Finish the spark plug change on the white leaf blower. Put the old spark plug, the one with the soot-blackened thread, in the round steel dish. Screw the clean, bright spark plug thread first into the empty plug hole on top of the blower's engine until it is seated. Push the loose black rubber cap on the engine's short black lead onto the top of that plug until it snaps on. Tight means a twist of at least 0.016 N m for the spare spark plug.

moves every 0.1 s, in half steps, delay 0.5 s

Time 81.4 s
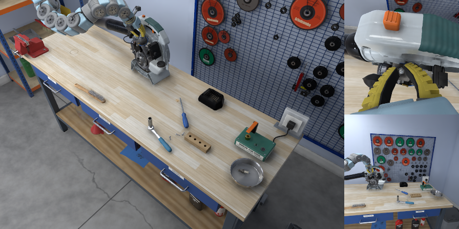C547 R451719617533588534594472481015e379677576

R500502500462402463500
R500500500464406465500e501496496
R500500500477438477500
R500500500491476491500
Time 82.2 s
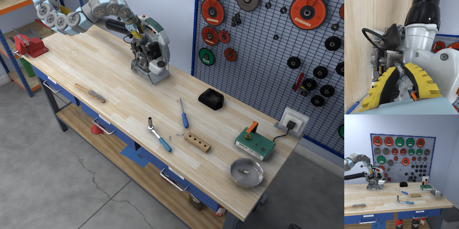C547 R452719617533589533503464593015e379677576

R500500500536596537500
R500500500536596537500
R500502500536596537500e496500499
R500502500538598535500
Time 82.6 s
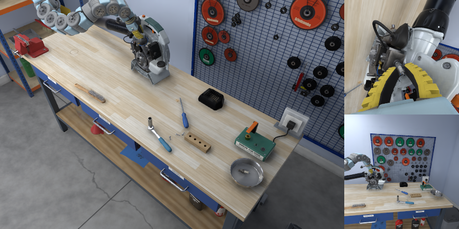C547 R451719617533589533502465593015e379677576

R500500500538598535500
R500500498540596537500
R500500498540596537500e499498496
R500500498538598535500
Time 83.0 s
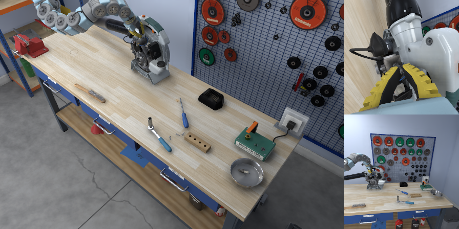C547 R451719617533589533570454554003e379677576

R500500500538598535500
R500500498538596535500
R500500498538596535500
R500500498538598537500e498502500
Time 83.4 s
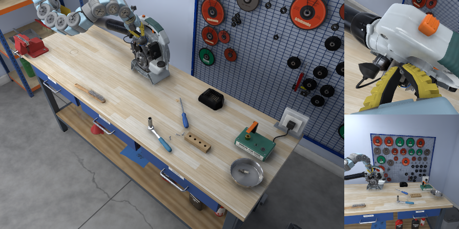C547 R451719617532589533594473479004e379677576

R500500500538598537500
R500500500538596537500e500500500
R500500498538596537500
R500500498538598535500
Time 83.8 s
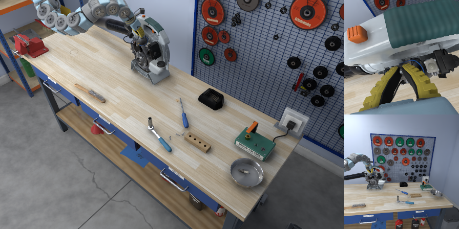C547 R451719617534588533556510418003e378678576

R500500498538598535500e496504498
R500500498538598535500
R500500500538598535500
R500500498538598535500e500508502
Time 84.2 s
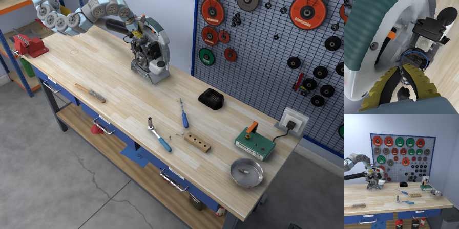C547 R451719617533589533481540410004e379678577

R500500498540596537500
R500500498534584531510e500504498
R500500498508516503508
R500500500481442477500
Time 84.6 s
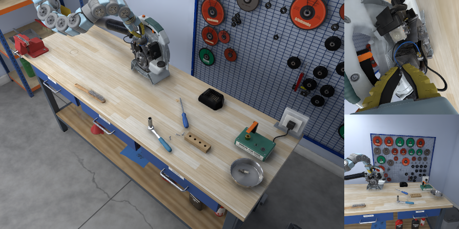C547 R451719617534589532419544463003e378679577

R500500500468410466500
R502500500466404463500
R500500500464404463500e499492496
R500500500464402463500
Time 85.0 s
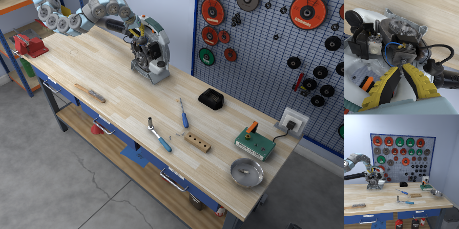C547 R451719617533589531407525527013e379679577

R500500500464404465500
R500500500464408465500
R500500502466408465500e499496496
R500500500466408465500
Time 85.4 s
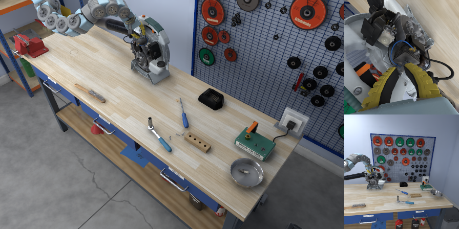C547 R451719617534588533422546458015e378679577

R500500500464408465500
R500500500464408465500e500496498
R500500500466406465500
R500500500464404463500e502492498
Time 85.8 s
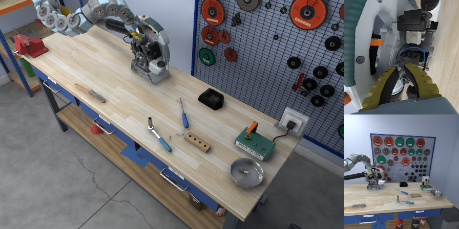C547 R451719617534588533484540410015e378678576

R500500500464404463500
R498500502464404463500
R500500500462404463500
R500500500462404463500
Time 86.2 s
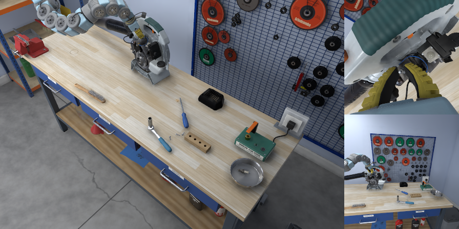C547 R452719617533588534563506423015e378678576

R500500500464402463500e502494498
R500500500464404465500
R500500500464404463500
R500500500464404463500
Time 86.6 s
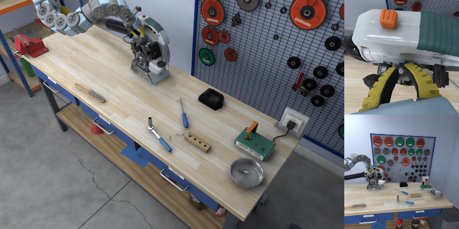C547 R451719617533588534594473478015e378678576

R500500500462404463500
R500500502464404463500e498494498
R500500500475432475500
R500500498489472491500
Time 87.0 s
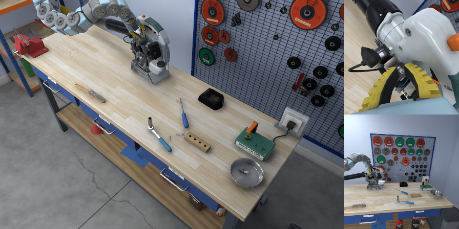C547 R451719617533588533571454554015e379677576

hold
R500500500
R500500500500502500485
R500500500511530509500
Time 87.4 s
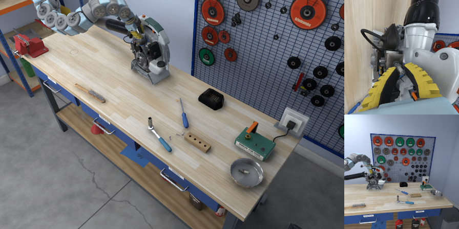C547 R451719617533588533504464593015e378677576

R500500500527570526500
R500500500534592535500e498498500
R500502498536598537500
R500502500538596537500
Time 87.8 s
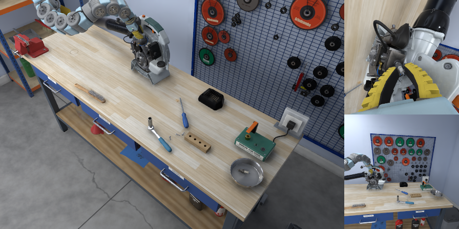C547 R451719617533589533498466594015e379676576

R500502498538596535500
R500502498538598537500e496498498
R500500500540598537500
R500500500538596537500
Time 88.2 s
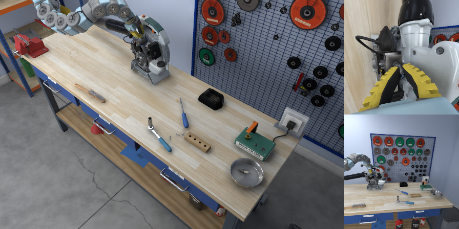C547 R451719617533589532551454573004e379676576

R500500498538596535500
R500500498538598535500
R500500498538598535500e496502498
R500500500538598535500
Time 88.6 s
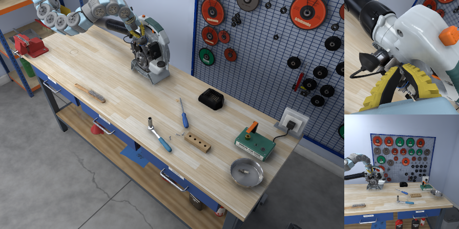C547 R451719617533589533593464504004e378676576

R500500500538598535500
R500500498538594535500e498502498
R500500498536592535500
R500500500536594537500
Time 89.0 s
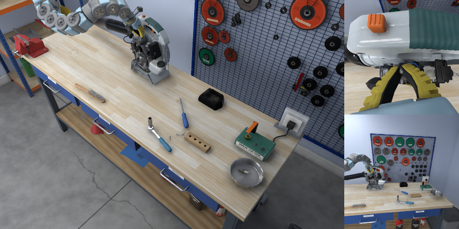C547 R451719617533589533574498433003e378677576

R500500500538596535500
R500500498540598535500e496504498
R500500498540598535500
R500500498538596535500
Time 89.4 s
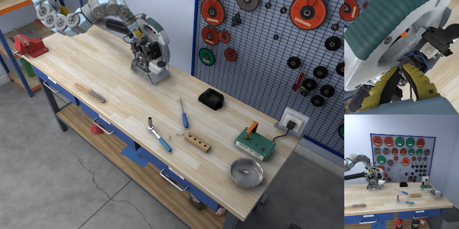C547 R451719617534588533508532406004e378678576

R500500498536596535500e500502500
R500500498538598537500
R500500500540598535510
R500500498520546515508
